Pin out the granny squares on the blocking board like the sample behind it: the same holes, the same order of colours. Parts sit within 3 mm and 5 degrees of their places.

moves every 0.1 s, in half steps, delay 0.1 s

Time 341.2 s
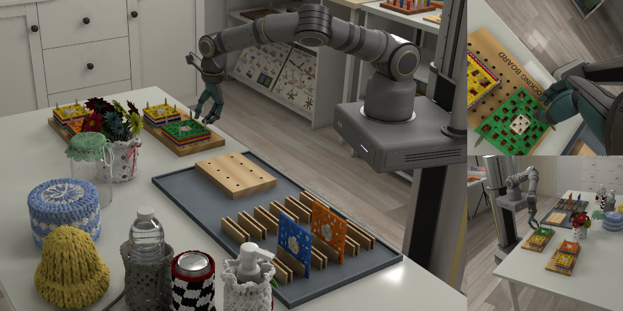C527 R480692687448579467567561542019t512524604i517556606m503555605e550613648

R544416388512476503500
R548440355517458505500e600442410
R547464342526438509500
R546476343532422512500
R543482351535412515500
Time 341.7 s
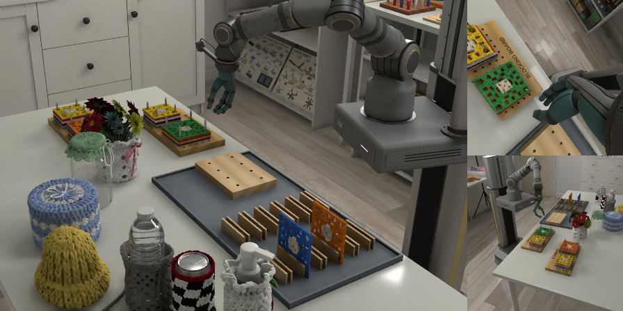C527 R489677664453580464553559561019t512524604i517556606m503555605e567600633

R540484354535408515500
R539486355536406518500
R538486357537404520500
R538486357536402522500
R539486355536402522500
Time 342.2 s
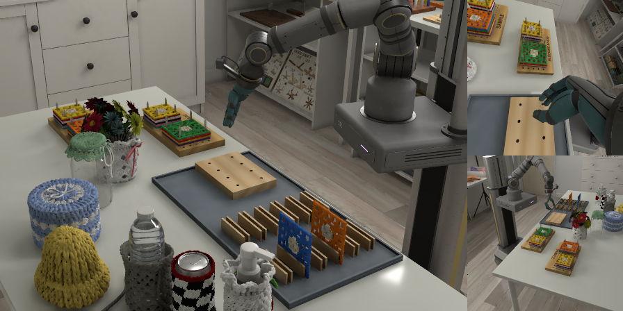C527 R498673633469586460493540591019t512524604i517556606m503555605e590594622

R541486356537402525500
R541486356537400525500
R542486357537400525500
R542486357537398525500
R544488358537400525500
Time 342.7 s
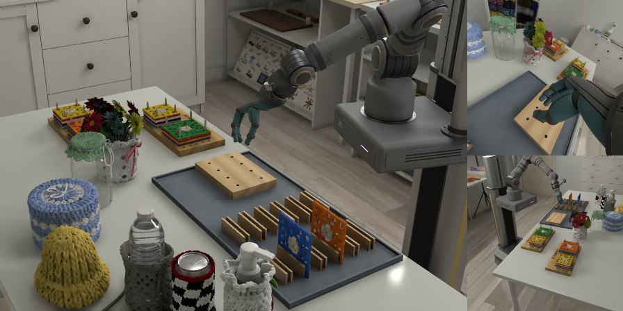C527 R508671602481593467426509567019t512524604i517556606m503555605e607594620

R544488358537400525500
R545488361536400522500
R546488359536400522500
R549488351533404519500
R553488342530412517500
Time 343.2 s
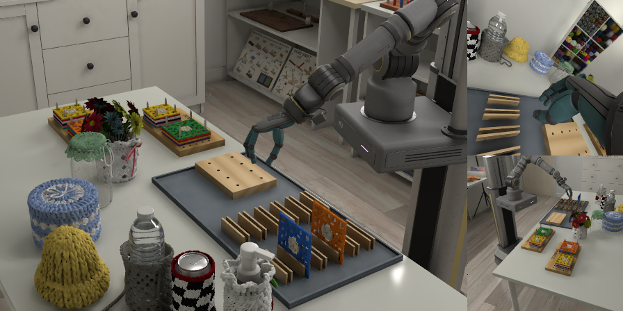C527 R518668572484597482402483497019t512524604i517556606m503555605e611594620

R556490337521432511500
R555496339513452506500
R548518355506474502500
R538538383500488500500
R522550429
